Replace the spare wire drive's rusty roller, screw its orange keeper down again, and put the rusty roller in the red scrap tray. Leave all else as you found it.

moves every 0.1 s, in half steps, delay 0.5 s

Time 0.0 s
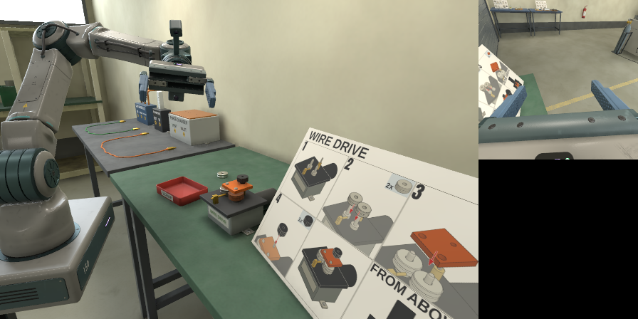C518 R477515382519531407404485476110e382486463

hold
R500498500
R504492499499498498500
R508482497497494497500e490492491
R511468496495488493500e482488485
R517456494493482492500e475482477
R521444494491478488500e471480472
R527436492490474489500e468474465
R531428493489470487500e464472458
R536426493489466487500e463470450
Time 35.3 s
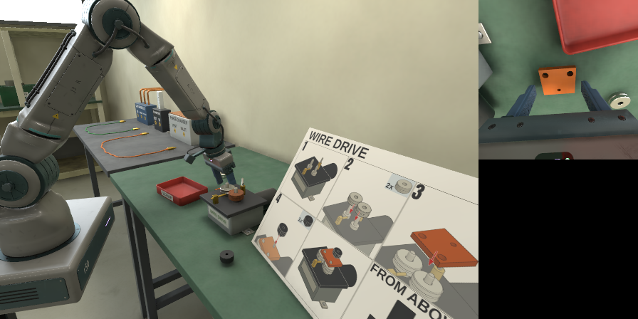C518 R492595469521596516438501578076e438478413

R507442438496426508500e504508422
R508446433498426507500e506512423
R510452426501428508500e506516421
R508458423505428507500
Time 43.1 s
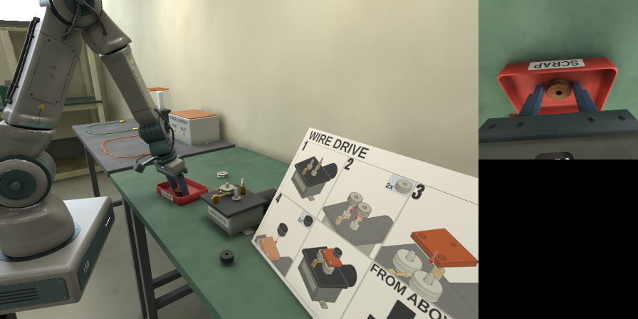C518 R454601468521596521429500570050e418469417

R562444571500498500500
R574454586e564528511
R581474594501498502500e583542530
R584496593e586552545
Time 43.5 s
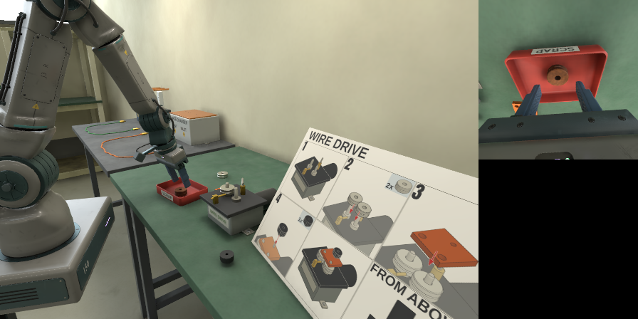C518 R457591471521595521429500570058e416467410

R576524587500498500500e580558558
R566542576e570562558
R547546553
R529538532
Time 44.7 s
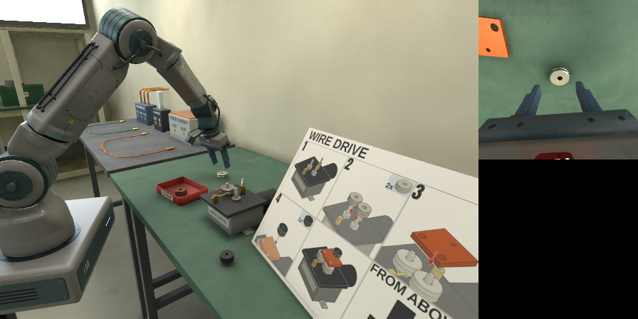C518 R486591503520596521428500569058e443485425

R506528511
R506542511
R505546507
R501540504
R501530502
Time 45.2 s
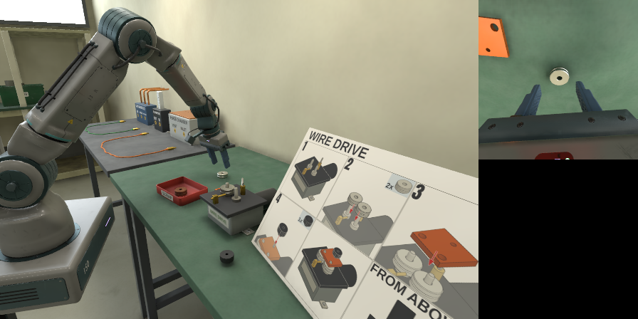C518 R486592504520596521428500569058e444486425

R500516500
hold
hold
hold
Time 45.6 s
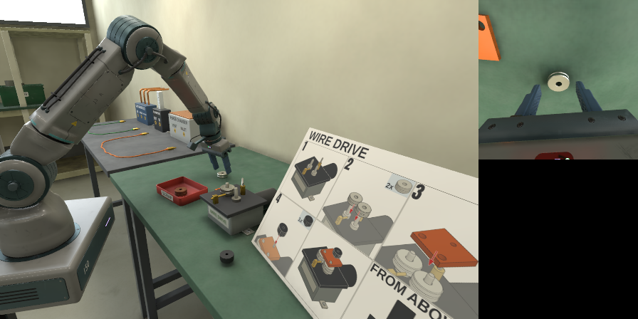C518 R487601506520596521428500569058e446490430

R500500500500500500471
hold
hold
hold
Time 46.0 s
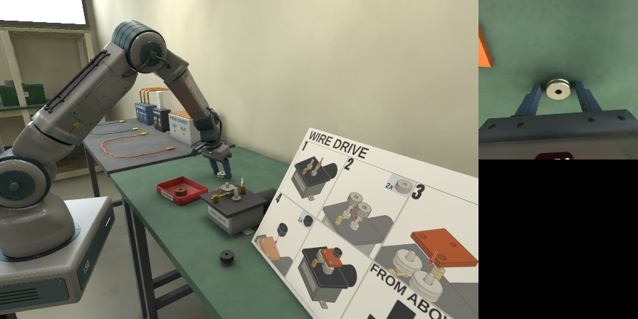C518 R487603506520596521428500569058e447491431

hold
hold
R501484497
R501468491
R504450471498496501500
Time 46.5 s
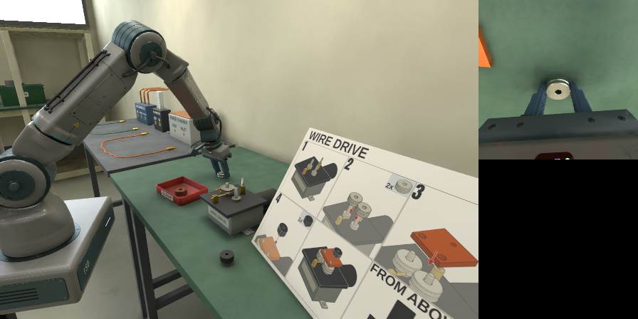C518 R487603506520596521428500569039e447491431

R506440447496488501500
R512428421490470502500
R514420404486452503500
R515418395485440505500e504480388
R518422390488434507500
R519430387490432508500
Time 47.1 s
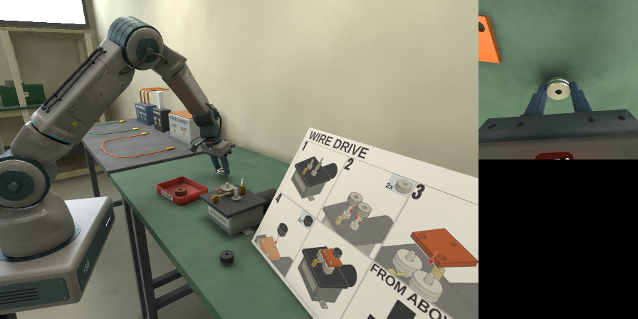C518 R488594501519596520425501566039e445486424

R517436383495432508500
R518444379498432507500
R520454374501434508500e498516394
R520466374505434509500e504528392
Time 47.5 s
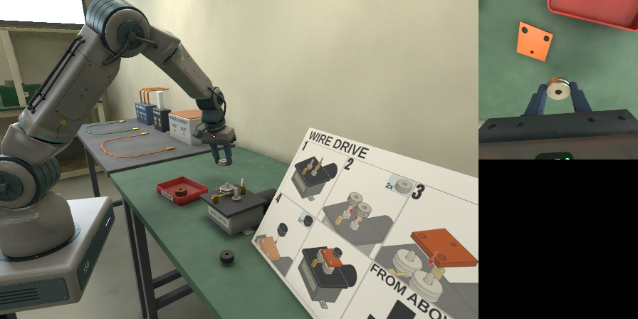C518 R490580483511598517408504540039e444481403

R522480371511434507500e505540390
R522498371515436505500
R521514376516444503500
R518528398513464502500
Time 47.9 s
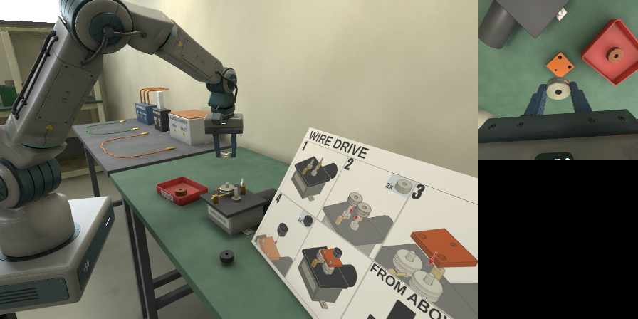C518 R494568460499599517400500494039e443482382

R515536422509484501500
R508536457
R504532482
R501520496
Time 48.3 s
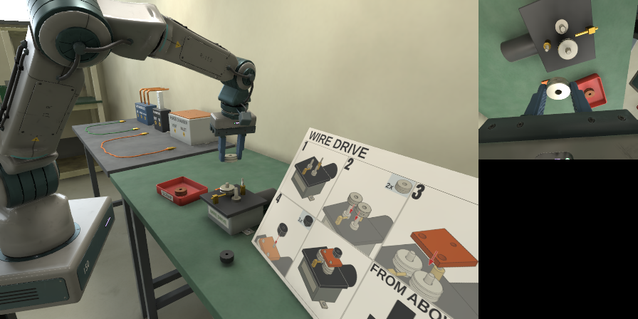C518 R498566431485597521415498448039e443490361

hold
hold
hold
R500502500
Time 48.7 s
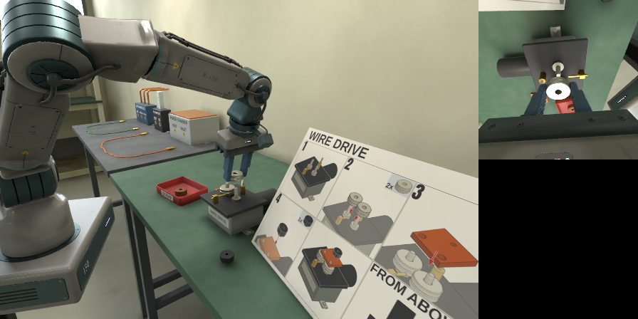C518 R500572421483595524418500442039e444496353

R500506500
R500510500
R500512500
R500512500
R502512499
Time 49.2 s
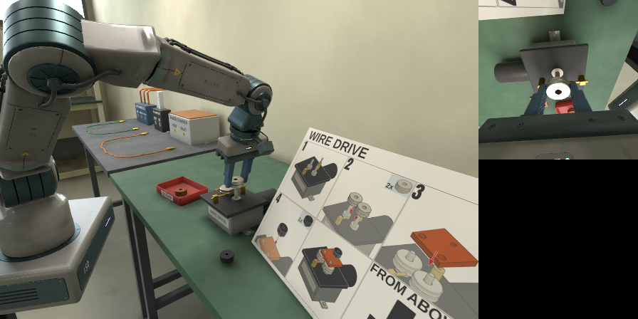C518 R500574420483596524418500442039e444496353

R502512499
R501512497
R501512497
R501512497
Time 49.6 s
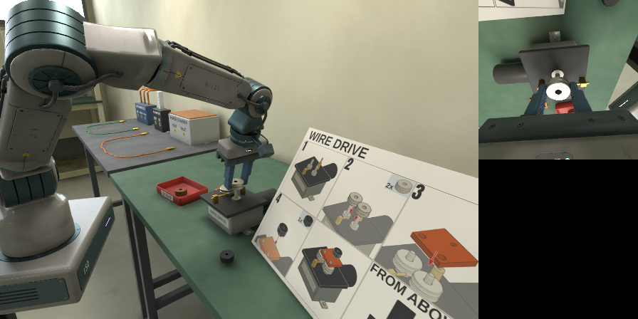C518 R500577421483596524418500442039e445497353

R501512497
R501510497
R501512497
R501512497
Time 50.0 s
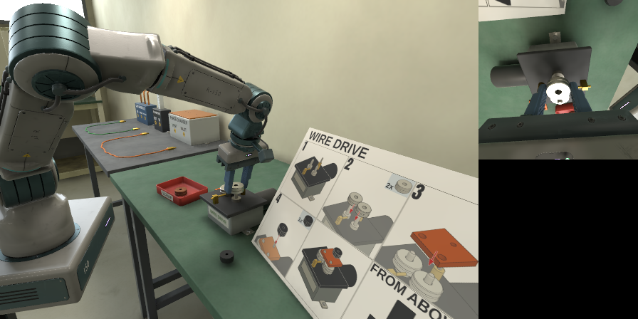C518 R500579421483595524418500442039e445498352

R501512497
R501508497
hold
hold
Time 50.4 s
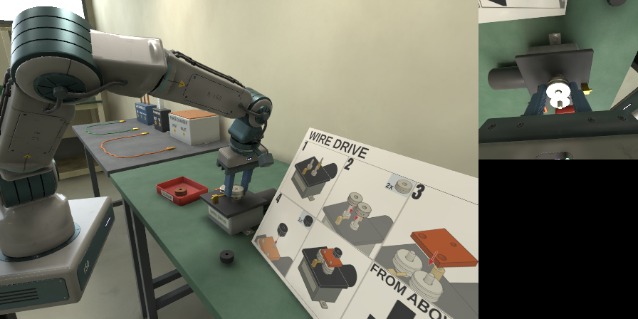C518 R500581421483596524419500442039e446499352

R500500500
hold
hold
hold
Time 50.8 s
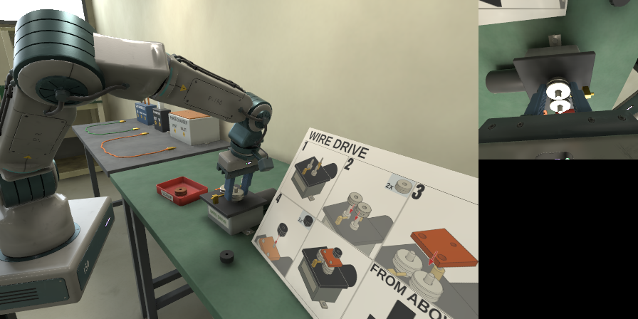C518 R500583421483596524418500442039e447499352

hold
hold
hold
hold
hold
R500500500500500500511
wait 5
R500482500
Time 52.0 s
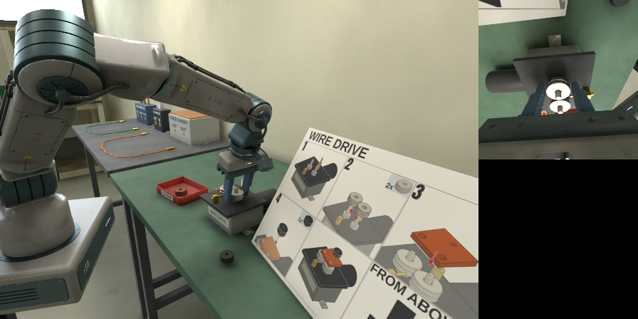C518 R500583421483596524418500442050e447499352

R501464497
R502452499
R499452504
R496454525496506499500
R492458548492518501528
R488470572487538500500
R486484584485558499500
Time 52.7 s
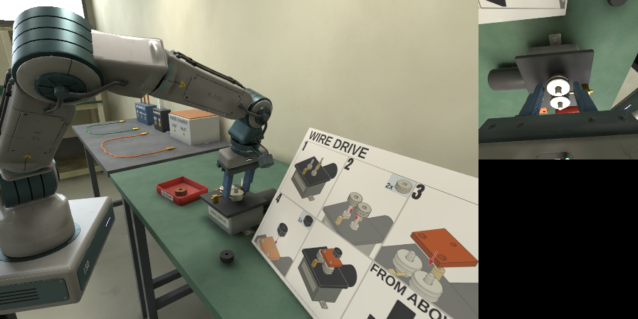C518 R500578421483596524418500442050e445497353

R485500588486568497500
R486514586487572494500e486456584
R488526579492574495500
R487534575495574493500
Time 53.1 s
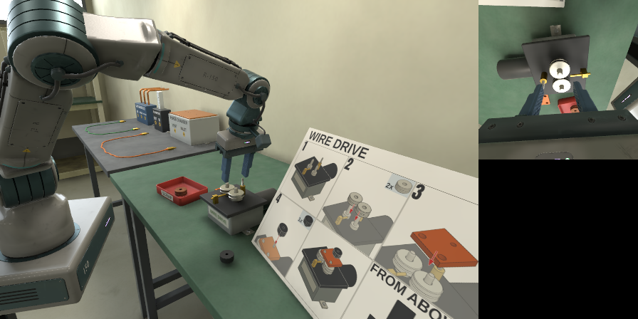C518 R499570427485596522414498449068e443490361

R486540569500572494500
R489544564502572493500
R491546558505574492500
R491548557510572492500
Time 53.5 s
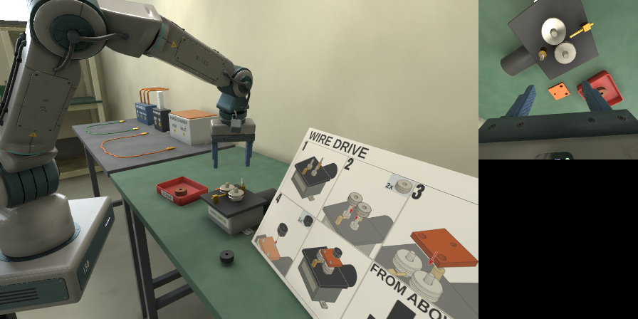C518 R497571444497599517400498494078e440481378

R492552554512570493500
R495554551514564493500
R494550543511544494500
R494538530505522496500
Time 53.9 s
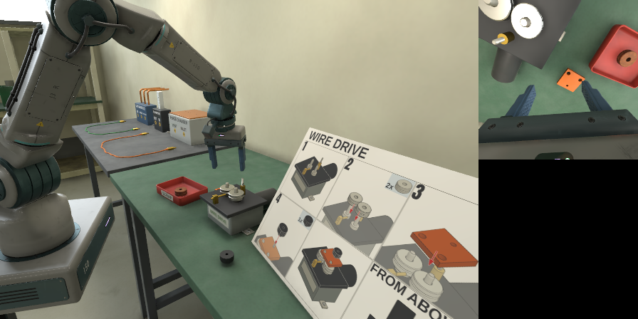C518 R494579458509599515410502543078e438477394

R497524514502506499500
hold
hold
hold
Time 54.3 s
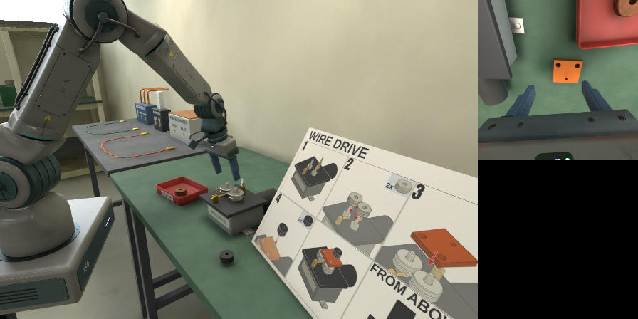C518 R493590468521596516439501579078e437477408

hold
R502520499e513510502
R502538499
R500546500
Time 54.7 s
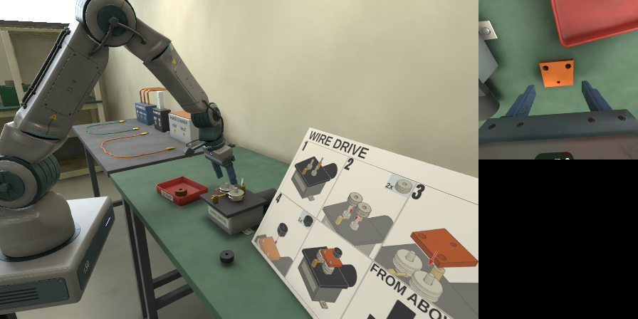C518 R492594471523596516443500582078e438478411

R500536500
R498522501
hold
hold
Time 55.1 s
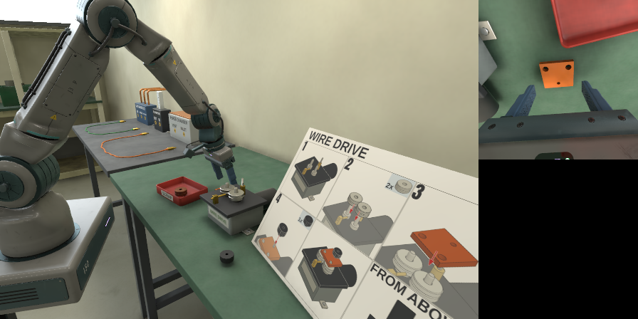C518 R492597471523596516443500582078e440479411

R499498498
hold
R500500500500500500471
R500500500
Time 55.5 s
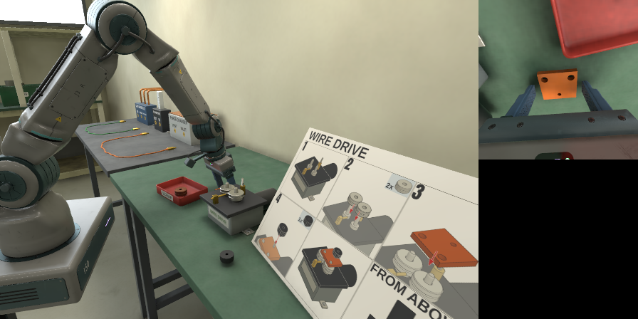C518 R492603471523596516442500582078e442481414

hold
hold
hold
hold
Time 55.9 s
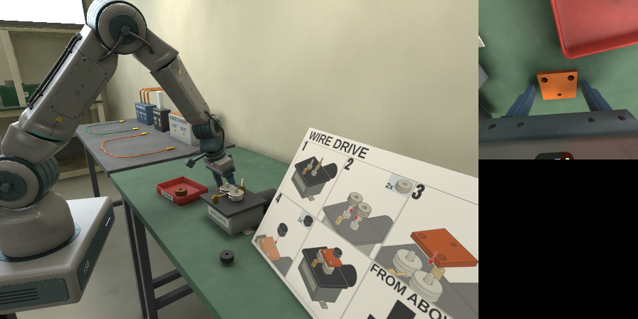C518 R492602471523596516442500582060e442481414

R501478496
R502454489
R506422470500498500500
R510404450500496500500
R515394429500494500500
R517396417500492500500
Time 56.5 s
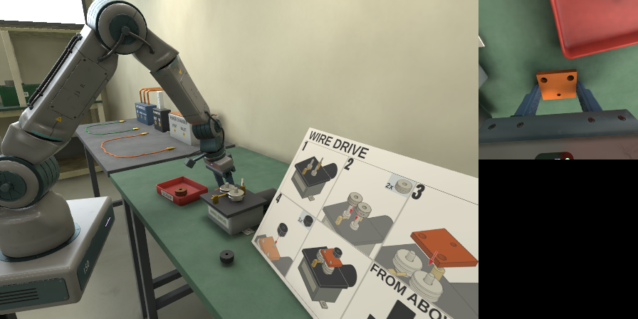C518 R492602471523596516442500582059e442481413

R520402408e440470428
R522412403501496502500e442476440
R523436398e451482454
R524462400500502500500e464488464
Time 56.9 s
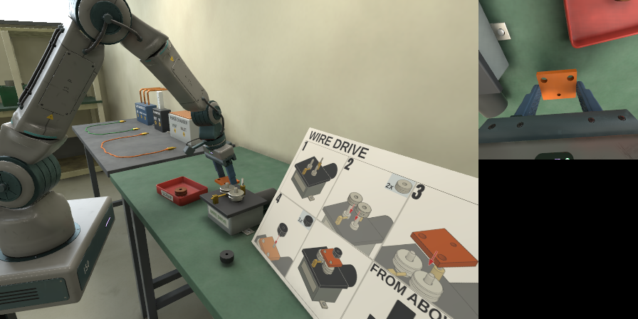C518 R494586464523596516441500581059e433473401

R521494412500506500500
R519518427500508500500
R512534455
R505532479
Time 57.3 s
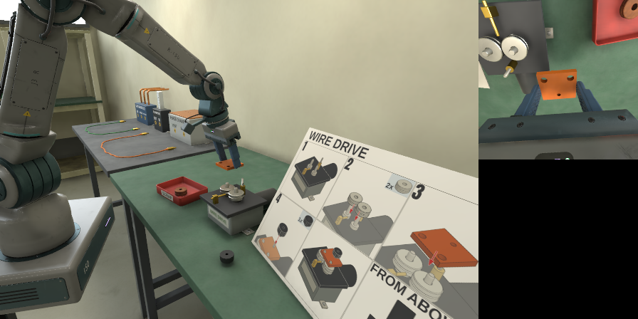C518 R498567446522596517438500579059e421468389

R500520494
hold
hold
hold
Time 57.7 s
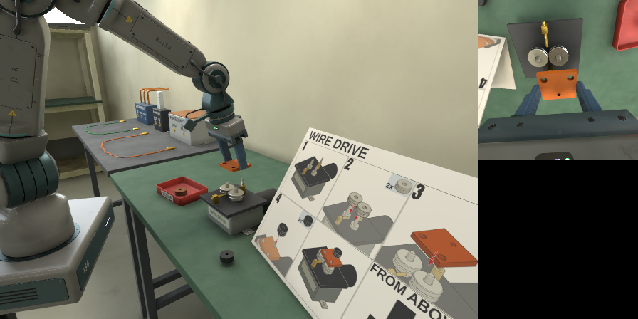C518 R502568428522596517441499581059e420468384

R500500500
R503504501
R503508501
R503512501
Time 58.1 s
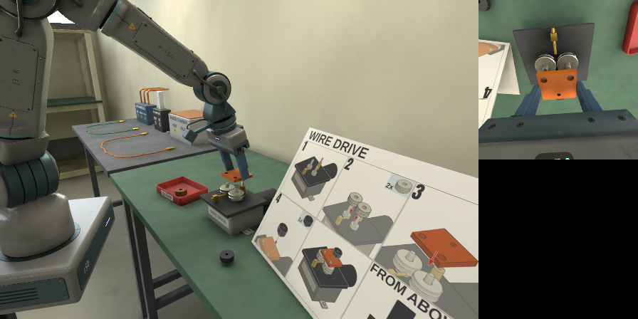C518 R502571428522596517441500581059e421469384

R500512500
R500512500499502498500
R499510498
R500510500500500500500
R500510500
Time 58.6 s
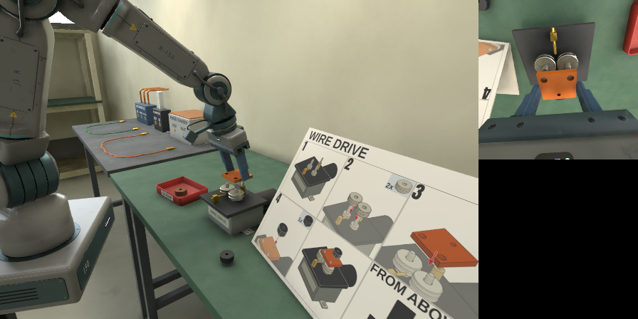C518 R502572428522596517441500581059e422469384

R500512500
R500512500
R500510500
R500510500
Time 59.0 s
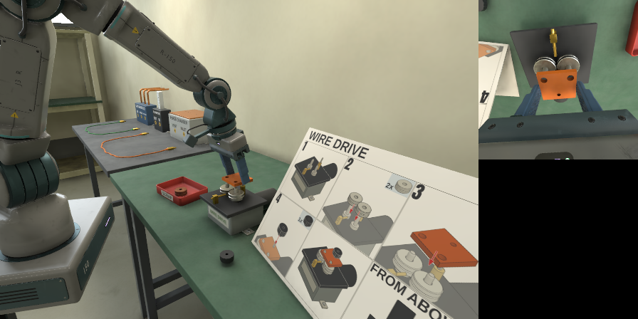C518 R502574428523596516442500581059e423470384

R500512500
R500512500
hold
hold
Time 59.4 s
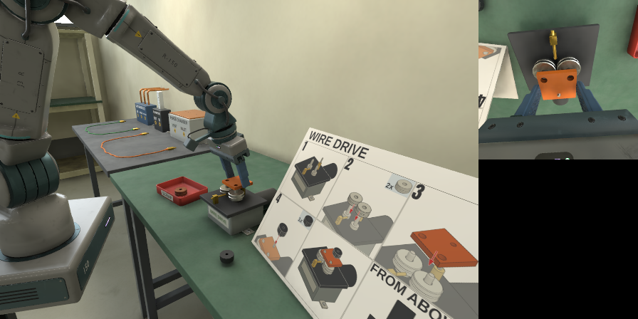C518 R502577428523596516442500581059e425470384

R500502500500500500517
hold
hold
hold
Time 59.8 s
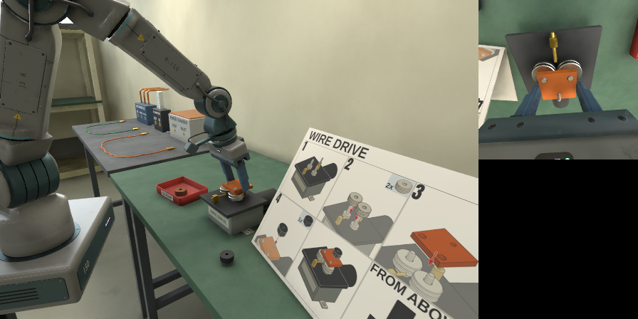C518 R502579428523596517442500581059e426471384

hold
hold
R500480500
R499462498
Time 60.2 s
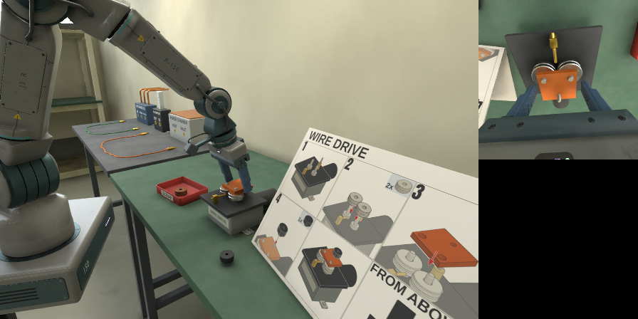C518 R502579428523596517442500581076e426471383

R498452490498500501500
R495458474496496501500
R495466444490482502500
R490478414482466502500
R486506390477450506500e491506457
R483534383474440509472e509516442
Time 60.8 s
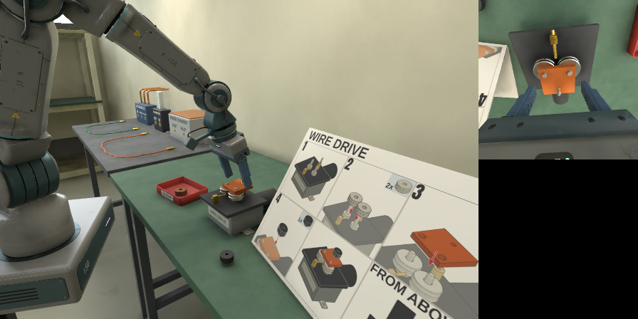C518 R502573427523596516442500581076e422469384

R484560385477432513500e526528431
R484574395480430516500
R484582408485432516500
R485582423488438515500
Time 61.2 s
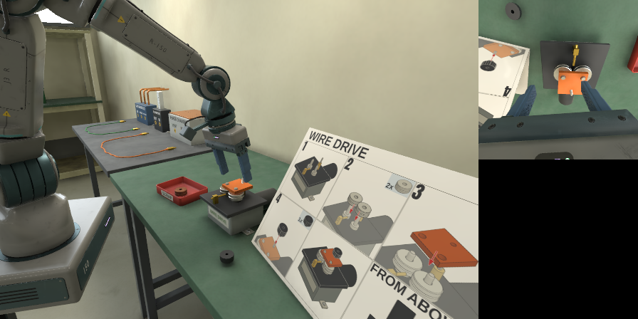C518 R500569412518598510426507567076e417468380

R489568446493458511500
R493550469498480505500
R497526486
hold
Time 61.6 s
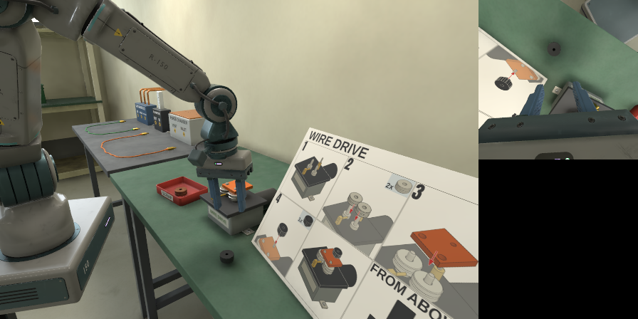C518 R496585389504600502402504519048e424475366

hold
hold
hold
R502520499
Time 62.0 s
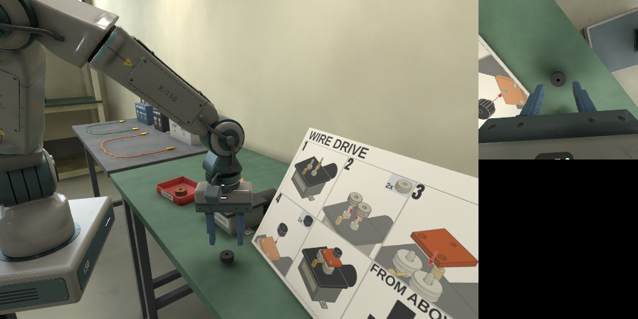C518 R495594383500600500400500505048e429481359

R502540499
R502548499
R503538501
R500522500
hold
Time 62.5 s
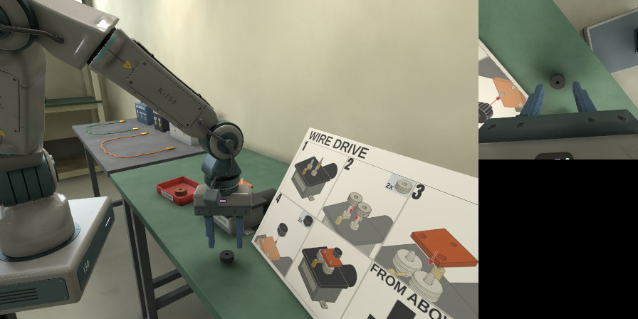C518 R495594383500600500400500505048e429481359

hold
hold
hold
R500500500500500500471
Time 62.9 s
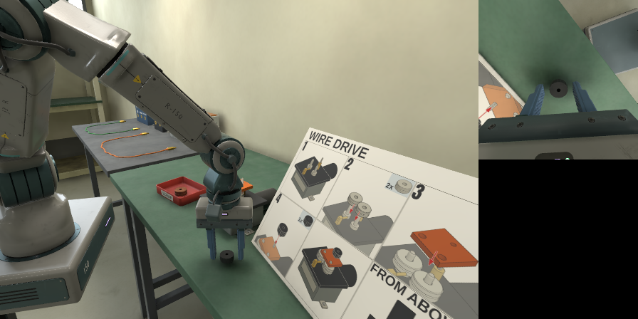C518 R495602383500600500400500505048e434485358

hold
hold
hold
hold
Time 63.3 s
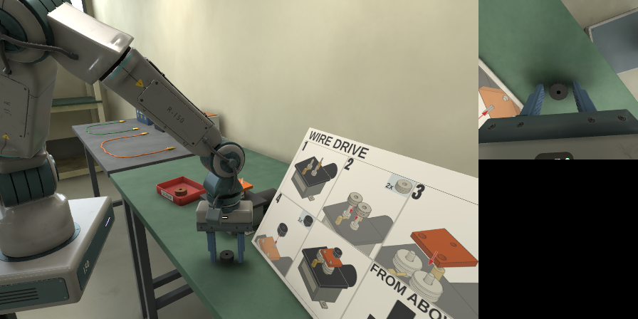C518 R495602383500600500400500505048e434485358

hold
R501480504500498500500
R502460510500492500500
R504440524498470501500
R507436536498446501500e482492498
R510436541500430500500
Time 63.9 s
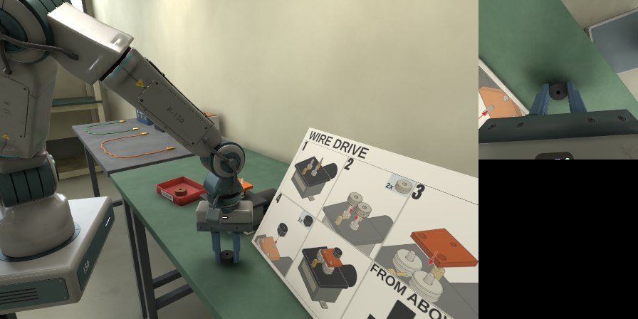C518 R495603383500600500400500505029e434485358

R510442539501426502500
R510446541501426502500
R510450545500424500500
R510450545500424500500
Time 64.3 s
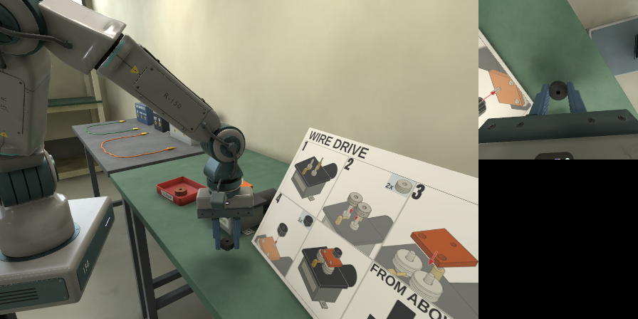C518 R496592387500600499401500486029e430482359

R508452546500424500500
R510454545500426500500
R509456548500424500500e522518490
R509458550500424500500
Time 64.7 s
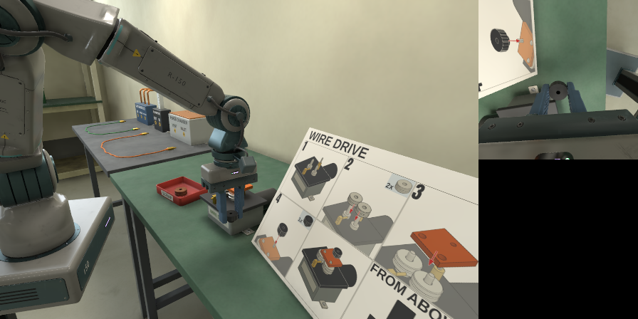C518 R498581395500600500421500439029e430482357

R510464552501424502500
R511470554501426502500
R512474557500426500500
R513484559502424499500
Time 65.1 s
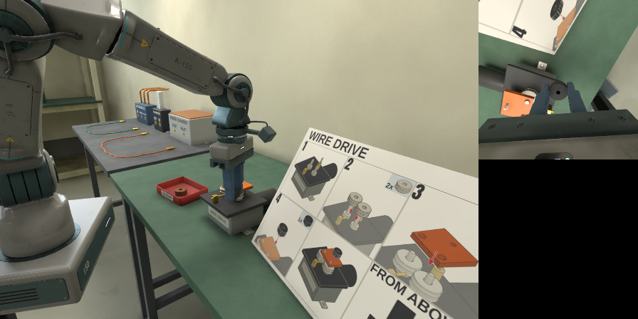C518 R500571404500600499463499407029e432484356

R511494560502426499500
R512510562500434500500
R510524558500446500500
R509534542500466500500
